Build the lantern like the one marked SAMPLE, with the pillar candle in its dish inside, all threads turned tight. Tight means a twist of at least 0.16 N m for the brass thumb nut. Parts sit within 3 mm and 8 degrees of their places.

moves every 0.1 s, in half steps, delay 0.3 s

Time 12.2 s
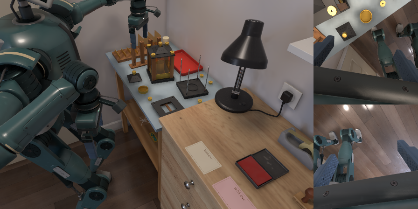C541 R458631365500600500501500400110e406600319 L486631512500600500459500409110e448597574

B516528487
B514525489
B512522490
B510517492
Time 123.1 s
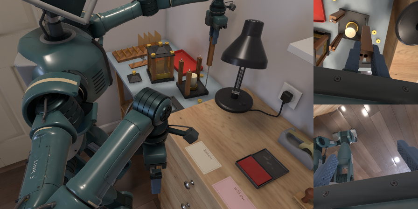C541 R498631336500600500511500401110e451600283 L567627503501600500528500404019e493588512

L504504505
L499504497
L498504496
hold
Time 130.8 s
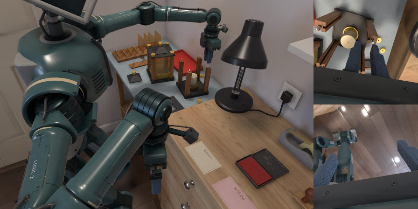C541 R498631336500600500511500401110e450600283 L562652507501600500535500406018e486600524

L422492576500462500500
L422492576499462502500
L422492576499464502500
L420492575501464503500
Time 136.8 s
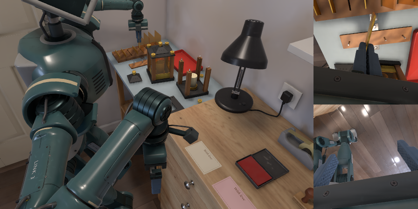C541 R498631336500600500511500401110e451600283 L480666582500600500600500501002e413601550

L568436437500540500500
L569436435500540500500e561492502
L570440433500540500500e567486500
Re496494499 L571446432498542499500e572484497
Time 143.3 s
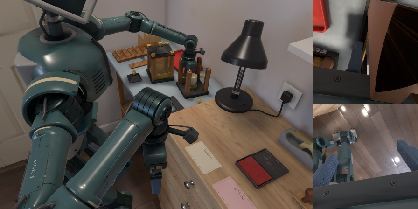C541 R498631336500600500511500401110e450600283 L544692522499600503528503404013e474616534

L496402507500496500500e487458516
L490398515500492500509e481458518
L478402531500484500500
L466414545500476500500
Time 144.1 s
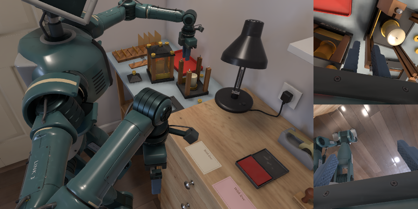C541 R498631336500600500511500401110e451600283 L540661528499600503538503408022e467603541

L437486585500452500500
L436488587500452500500
L436494587500452500500
L436500587503452499500e442496512
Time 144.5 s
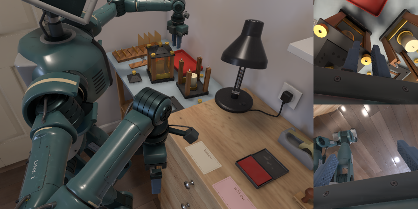C541 R498631336500600500511500401110e451600283 L526653546499600502569502428022e449601548

L436510587503452499500e446496510
L437518585500452500500e452498507
L437522585500452500500
L439522587501452498500
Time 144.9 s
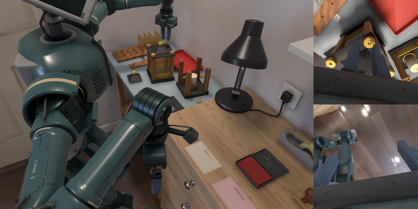C541 R498631336500600500511500401110e450600283 L512653564499600503590502456022e437601551

L437524585501452498500
L437524585501452498500
L437524585500452500500
L438524584500454500500
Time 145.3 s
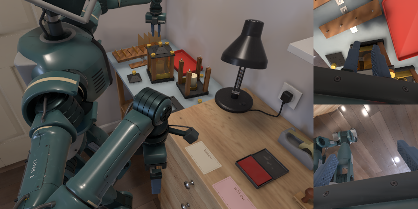C541 R498631336500600500511500401110e450600283 L499657582499600502599501490022e429601551

L441524579501456498500
L447522573503460499500
L462514554501470498500
L475510534500480500500
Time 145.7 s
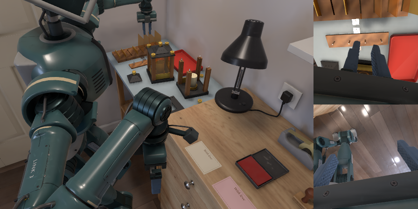C541 R498631336500600500511500401110e450600283 L485662599499600502597500524022e427602551

L490504515
L497502505
hold
hold
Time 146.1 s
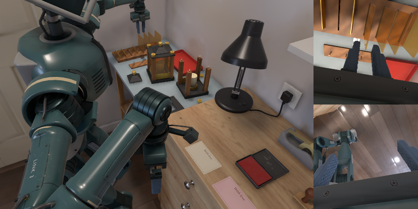C541 R498631336500600500511500401110e450600283 L478665609499600502590500543022e430603551

L500510500
L501520498
L501532498502498501500
L501538498
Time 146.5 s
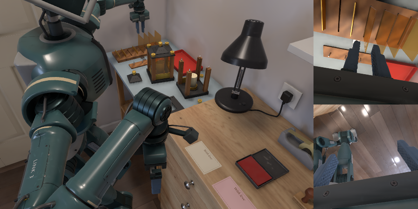C541 R498631336500600500511500401110e450600283 L477666609499600502591500542022e429603551

L501538498
L500536500
L500530500
L500524500
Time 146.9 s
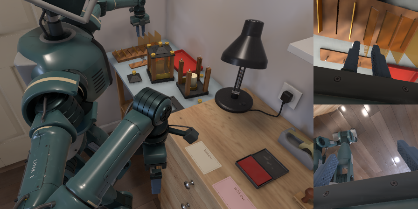C541 R498631336500600500511500401110e450600283 L478673609499600503590500543022e431604551

L500514500
hold
hold
L500498500500500500478
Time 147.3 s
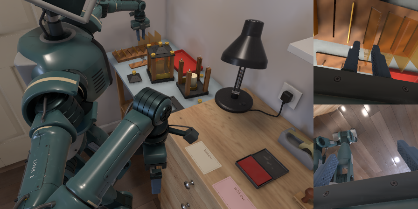C541 R498631336500600500511500401110e450600283 L478678609499600503590500543022e432605551

hold
hold
hold
hold
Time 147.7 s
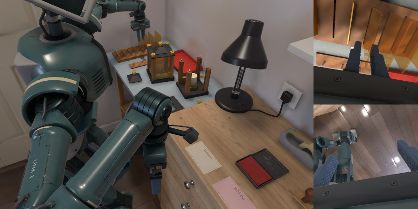C541 R498631336500600500511500401110e450600283 L478678609499600503590500543013e432605551

L500500500
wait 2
L500486500
L500468500
L503446495500502500500
L509432487500508500500
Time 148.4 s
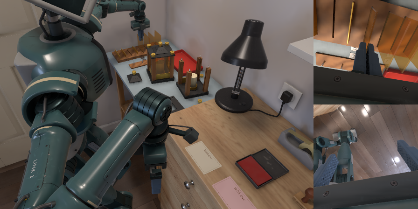C541 R498631336500600500511500401110e450600283 L478678609499600503590500543002e432605551

L520418473500516500500
L529412459500524500500
L537408448500528500500
L540410442499532502500
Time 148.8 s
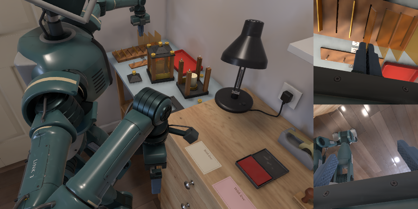C541 R498631336500600500511500401110e450600283 L479666607499600503592500540002e428602551

L544418436499536502500
L551426429499540502500
L553436422500542500500
L555440419500544500500
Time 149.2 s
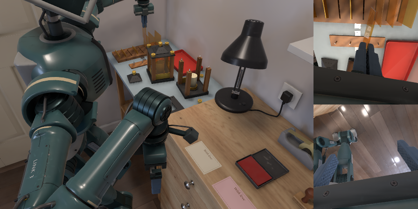C541 R498631336500600500511500401110e450600283 L487647597499600503598500520002e427600551

Re500502500 L555442419499546502500e535484497
L555444419499546502500
L556444417499546502500
L557452413499548502500
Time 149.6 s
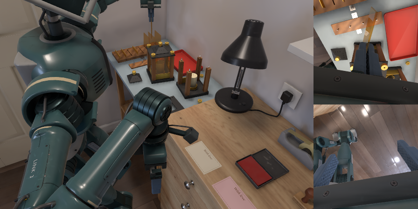C541 R498631336500600500511500401110e450600283 L498634580500600503599501489002e433599551

L562464412500550500500
L564478410500550500500
L565496408499550502500
L567508408499550502500
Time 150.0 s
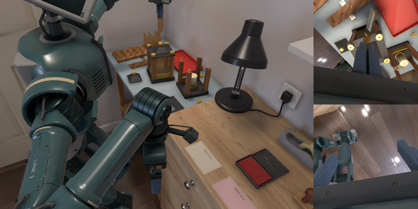C541 R498631336500600500511500401110e450600283 L510623563499600503590502456002e443595550

L567514408499552502500e559492476
L567516408500552500500e561490473
L568518411500550500500
L569522413498548499500
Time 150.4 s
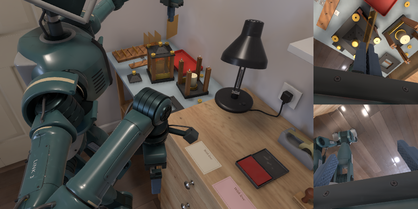C541 R498631336500600500511500401110e450600283 L525622544499600503568503426002e456594545

L559528431497540501500
L546534451500528500500
L526536474500516500500
L509534489
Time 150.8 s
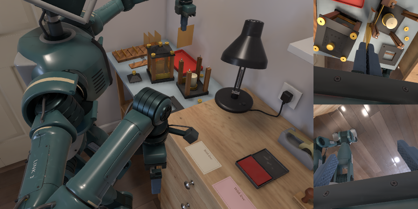C541 R498631336500600500511500401110e450600283 L539627526500600503537503407002e470594538

L500520500
L499508502
hold
hold
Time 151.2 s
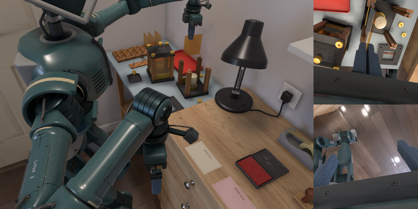C541 R498631336500600500511500401110e450600283 L544634521499600503528503404002e473596537

hold
L500504500
L500508500499500497500
L497510501
L497510501
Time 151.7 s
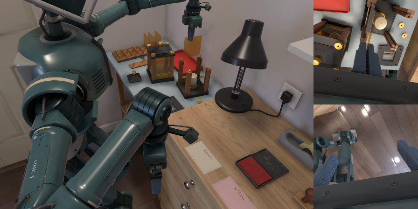C541 R498631336500600500511500401110e450600283 L544634521500600503528503404002e473596537

L500512500
L500512500
L500510500
L500508500
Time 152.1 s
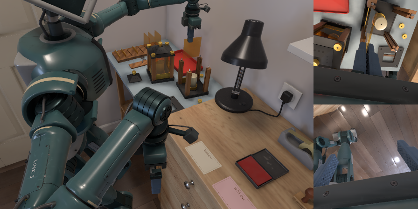C541 R498631336500600500511500401110e450600283 L543637521501600503528502404002e471597537

L500508500
L500508500
L500508500
L500506500
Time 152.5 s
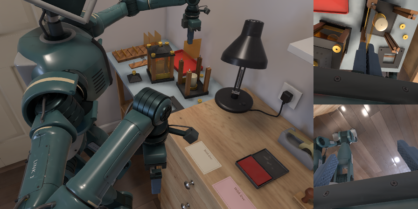C541 R498631336500600500511500401110e450600283 L543639521501600503528502404002e471598538

hold
hold
hold
L500512500
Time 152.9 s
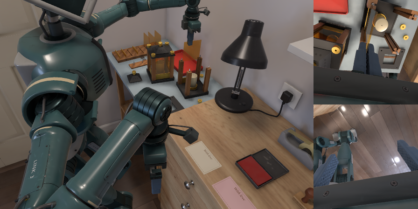C541 R498631336500600500511500401110e450600283 L543640521501600503528502404002e471599538

L500526500
L500550500e491512503
L500566500
L500576500
L500574500
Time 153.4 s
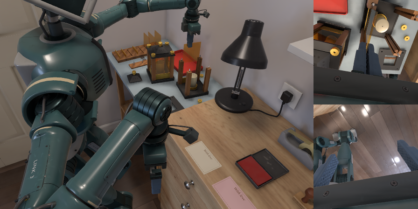C541 R498631336500600500511500401110e450600283 L543646521501600503528502404002e471600538

L500566500
L500552500499500497500
L501536498
L500524500
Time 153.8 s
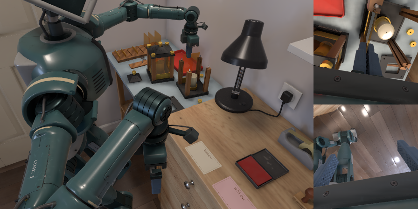C541 R498631336500600500511500401110e450600283 L543661522501600503527502404002e470606538

L501512498
hold
hold
hold
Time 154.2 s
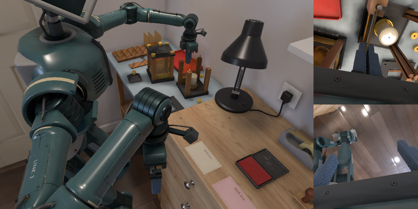C541 R498631336500600500511500401110e450600283 L543667521502600502527502404002e470608538

L499502502500500500511
hold
hold
hold
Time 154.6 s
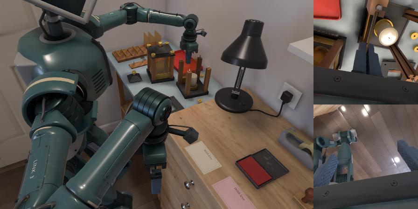C541 R498631336500600500511500401110e450600283 L543667521502600502527502404008e470608538

hold
hold
L500488500
L500472500
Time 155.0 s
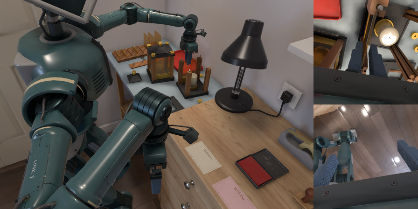C541 R498631336500600500511500401110e450600283 L543667521502600502527502404013e470608538

L500452500500498500500
L495442504500496500505
L481446521500488500500e481474514
L464460541500478500500
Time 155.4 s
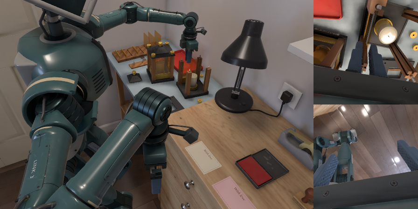C541 R498631336500600500511500401110e450600283 L543662521502600502528502404013e470607539

L448466561499466502500
L437470574499458502500
L431476579500454500500
L429484580500452500500
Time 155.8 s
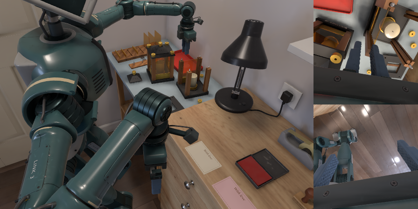C541 R498631336500600500511500401110e450600283 L538653527502600503539502408018e465603541

L429490583500452500500
L429496583500452500500
L431506579500454500500
L432518578500456500500
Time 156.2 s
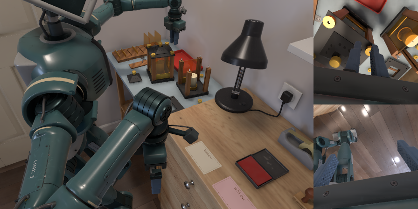C541 R498631336500600500511500401110e450600283 L522648546501600502570501429018e447602549

L434532576500456500500
L435540574500456500500
L437546574500458500500
L439550572500458500500
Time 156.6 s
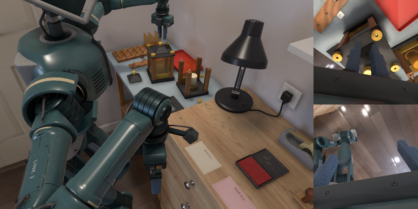C541 R498631336500600500511500401110e450600283 L507652562501600503590500456018e432602551

L439552572500458500500
L439550572500458500500
L437548571500458500500
L436550573500458500500
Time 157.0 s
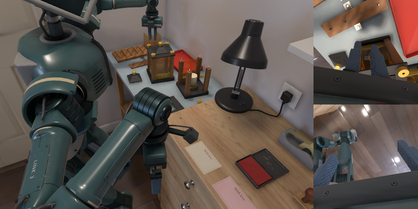C541 R498631336500600500511500401110e450600283 L494662577500600502599500485018e423601551

L439550572500460500500
L439550572500460500500
L442548567501460498500
L449542560501464498500
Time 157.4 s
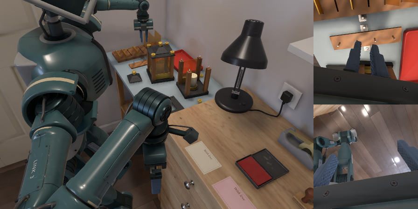C541 R498631336500600500511500401110e450600283 L480673592500600502599500515018e419601551

L462532544500474500500
L475520527500484500500
L490508512
L497502505
